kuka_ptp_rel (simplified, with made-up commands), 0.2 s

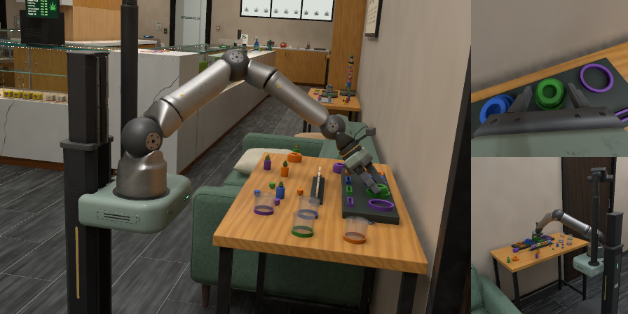R joints 123 -54 129 90 32 15 -161, 718 195 53, 69 -17 -71, -24 -97 0, 72. Torso joints 440. Base. Camera 588 -1315 488, -20 95 -25, 97 22 6

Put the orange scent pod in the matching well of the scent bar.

PTP_REL {A1 -0.76, A2 1.06, A3 -0.87, A4 0.05, A5 -0.67, A6 1.09, A7 0.09}
